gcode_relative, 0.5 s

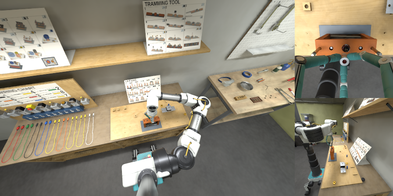R 361 -124 220, 0 0 -100, -51 -86 0, 14, tips 0 -13 198, 12 7 199, -12 7 199. Base. Camera 50 -23 1088, 53 -11 -84, -21 -98 0

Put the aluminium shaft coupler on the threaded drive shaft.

G91 G1 X11.4 Y-4.6 Z-5.2 A-1.6 B-0.4 C0.0 S0.0
M100 (index) -1.5 1.0 -0.9
